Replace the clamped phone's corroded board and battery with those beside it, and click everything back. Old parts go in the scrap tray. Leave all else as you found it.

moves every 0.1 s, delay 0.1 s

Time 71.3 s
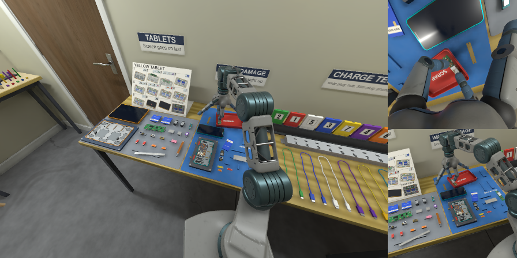C545 R540640419500600500492500600027t500477658i624500638m500523658r376500638e552570347

R476493451499469500500
R476496451499469500500
R476499451499469500500e505486466
R476501450499469500500
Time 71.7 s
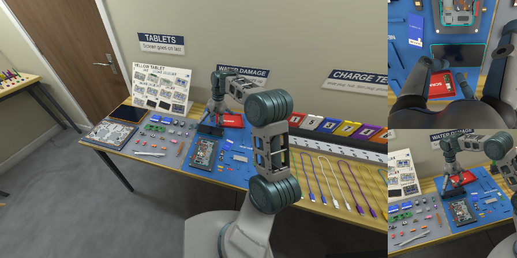C545 R530637398501600501450500586028t500477658i624500638m500523658r376500638e553559331

R477504450499469500500
R476507452499469500500
R478510456499472500500
R482512462499476501500
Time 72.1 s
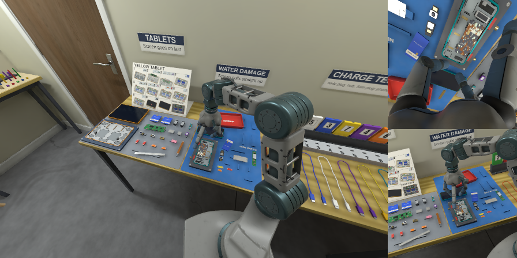C545 R519639377501600501416500555028t500477658i624500638m500523658r376500638e554554317

R488515473499483501500
R492516483499490500500
R496515492499495500500
R499512498
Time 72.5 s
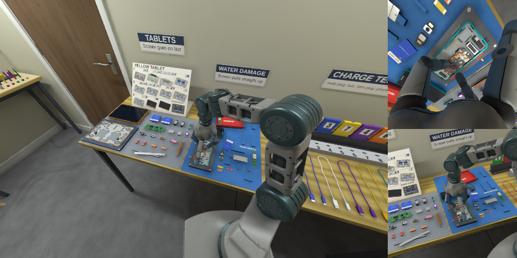C545 R513645365500600501405500531028t500477658i624500638m500523658r376500638e554553312

R500508500
R500505501
hold
R500501500
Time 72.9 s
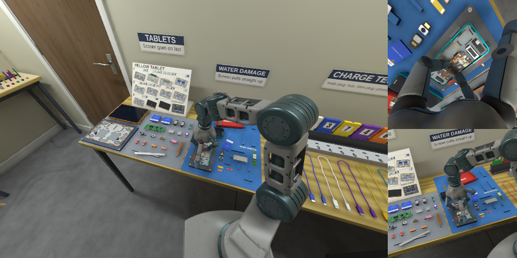C545 R513649364500600500404500529028t500477658i624500638m500523658r376500638e554554313

hold
hold
Rt500506500m500495500
hold
Rt500507499m500495500
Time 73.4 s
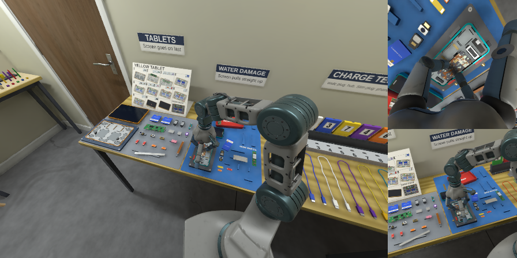C545 R513649364500600500404500529024t500479658i624500638m500522658r376500638e554554313

Rt500507499m500494500
Rt500502500m500494500
Rt500505497m500494497
Rt500509495i497500503m500489494r503500503
Rt500512493i493500506m500484490r507500506
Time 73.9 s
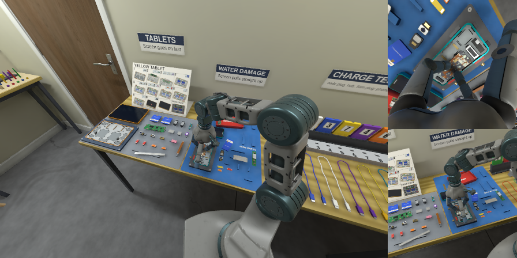C545 R513648364500600500404500529018t500482659i624500638m500518659r376500638e554554313

Ri493500506m500484491r507500506
Ri493500506r507500506
Ri493500505r507500505
R500500500i493500505r507500505
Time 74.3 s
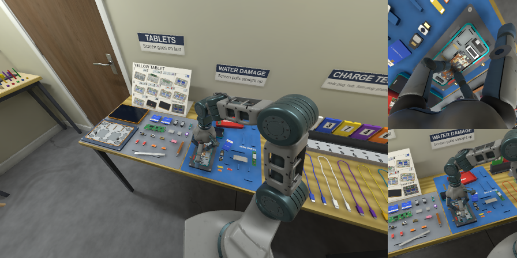C545 R513649364500600500404500529018t500482658i617500644m500519658r383500644e554554313

R500498500i493500505r507500505
R500494500i493500505r507500505
R501490501i493500504r507500504
R504486505i497500502r503500502
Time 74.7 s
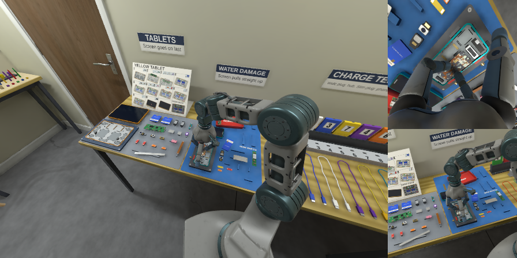C545 R513648364500600500404500529018t500482658i609500650m500519658r391500650e554553312

R508483511500499500500
R515483521500497500500i498500501r501500501
R522485531500496500500i499500500r501500500
R528488539500495500500r499500499
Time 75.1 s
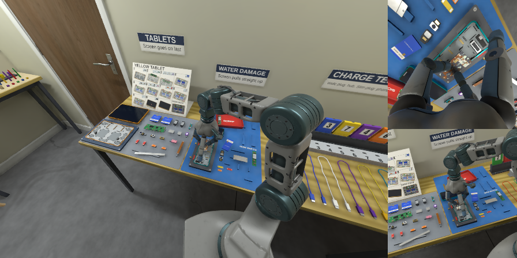C545 R517641369500600500404500527018t500482658i606500652m500519658r394500652e556553313

R531491544500495500500i498500501r496500497
R533495546500494499500i496500502
R533498546500494499500
R533501546501494500500r503500502
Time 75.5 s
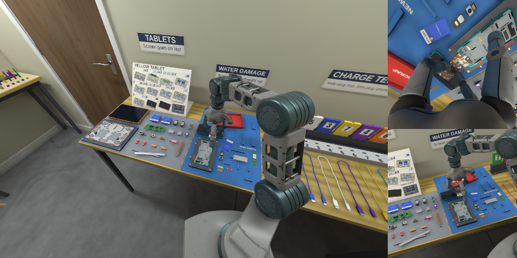C545 R529637387500600500402500520018t500482658i603500653m500519658r392500651e557556322

R533503546501495500500i497500501r505500503e505520533
R533506546501495500500e506524535
R532510546501494500500i497500501r502500501
R529513542501495499500r502500501
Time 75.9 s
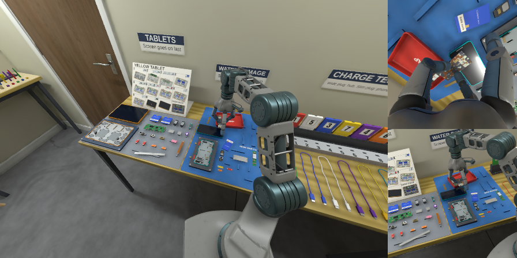C545 R544638406500600499401500511018t500482657i599500655m500519658r395500653e559564337

R525517536501496499500
R518519525501497500500
R511521516501498500500r502500501
R504517507
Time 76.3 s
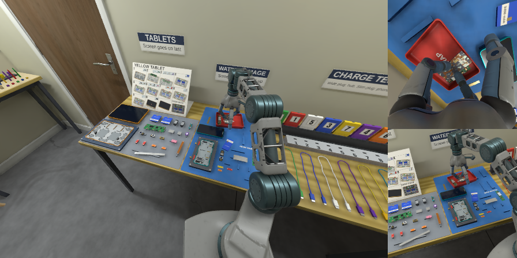C545 R555644421500600499400500505018t500482657i597500656m500519658r397500653e560575350

R500512502
R500508500r502500501
R500505500
R499503500
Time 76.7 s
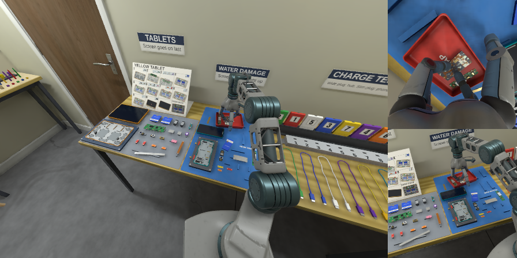C545 R556650423500600500400500504018t500482657i597500656m500519658r398500654e561578352

hold
hold
R500500500t500510495i503500499m500485492r499500499
R500499500t500504497i512500494m500493496r489500494
Rt500497500i518500489m500501499r482500488
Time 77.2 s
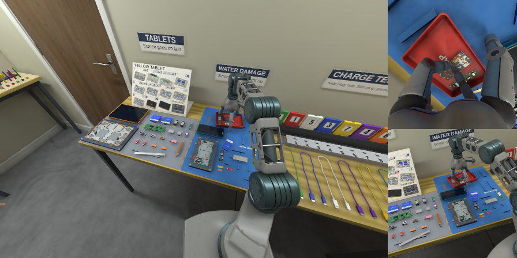C545 R556651423500600500400500504018t500482658i598500655m500519658r399500655e561577352

Rt500494500i523500484m500504500r481500487
R500497500t500494500i515500489m500505500r487500490
R500494499t500496500i510500492
R499487495500501500500t500499500m500502500r495500496
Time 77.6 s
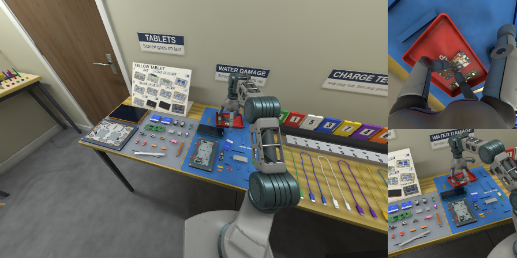C545 R556650423500600500400500504026t500477657i620500642m500522657r381500642e561577352

R498481489500503500500
R497480479500507500500
R495482469500510500500i501500499
R494486460500512500500
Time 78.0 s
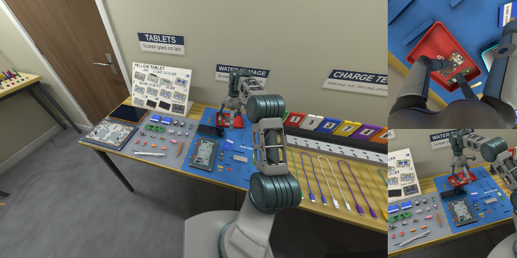C545 R555644418500600500400500509029t500476657i623500639m500524657r377500639e561572347

R493490455499514500500
R493495454499515500500e508479461
R493499454499515500500e509482461
R493502453499514501500
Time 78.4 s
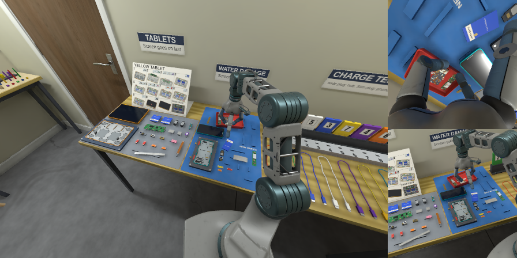C545 R552639401501600501404500528029t500476657i624500638m500524657r376500638e564561330

R493506454499514501500
R493511458499513500500
R494515464499511500500
R496518475499508501500
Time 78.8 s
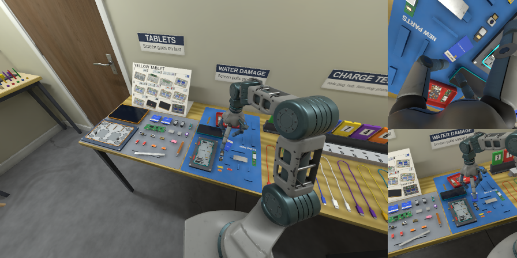C545 R549642382501600501412500548029t500476657i624500638m500524657r376500638e566555315

R498519485499505501500
R499513493
hold
hold
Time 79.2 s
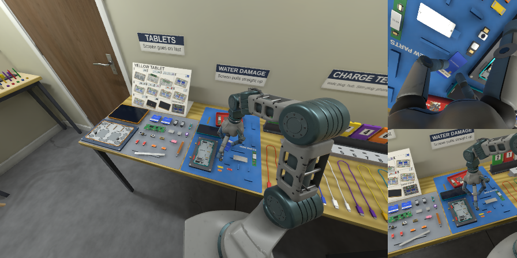C545 R548649374500600500417500555029t500476657i624500638m500524657r376500638e567554311

hold
hold
R500503500
R500506500
R500506500
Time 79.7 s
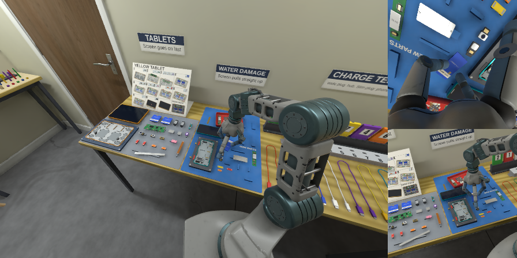C545 R548649374500600500416500555029t500476657i624500638m500524657r376500638e567554311

R500505500
R500504500
R500503500
hold
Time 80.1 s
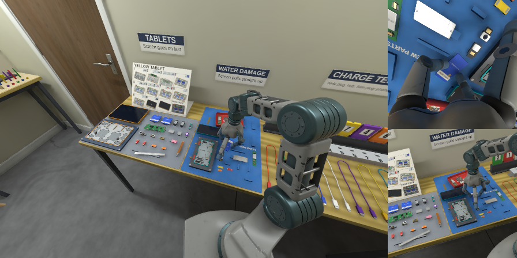C545 R548652374500600500416500555029t500476657i624500638m500524657r376500638e567554312

hold
hold
Rt500504500m500495500
hold
Rt500504500
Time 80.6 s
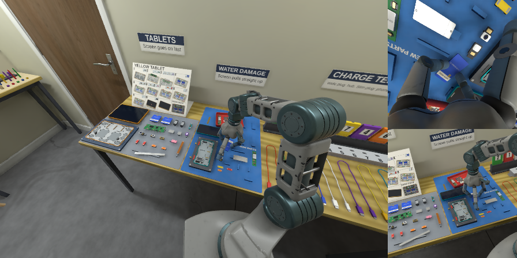C545 R548652374500600500416500555025t500478657i624500638m500522657r376500638e567554312

Rt500504500m500495500
Rt500504500m500495500
Rt500499500m500495500
R500501500t500502499m500496498
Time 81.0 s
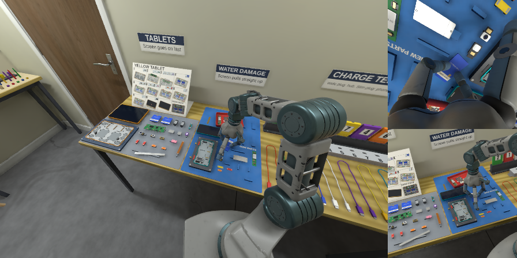C545 R548652374500600500416500555018t500481658i624500638m500518658r376500638e567554312

Rt500506497i496500504m500491495r502500502
R501501500500500499500t500511495i493500506m500486492r506500505
Rm500485492r507500506
Ri493500505r507500506
Ri493500505r507500505
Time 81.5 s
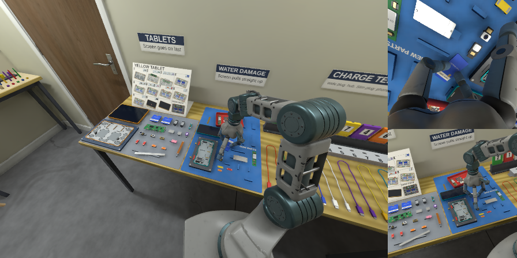C545 R548652374500600500416500555018t500481658i619500643m500518658r381500642e567554312

Ri493500505r507500505
R500499500i493500505r507500505
R500496500i493500505r507500505
R500492500i493500504r507500505
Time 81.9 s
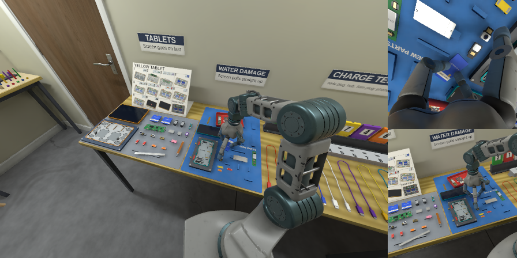C545 R548652374500600500416500555018t500481658i611500648m500518658r389500648e567554312

R499488500500503500500i493500504r505500503
R496485499500509500500i494500503r501500501
R491484498500518500500i494500503r498500499
R487484496500530500500i494500503r499500499
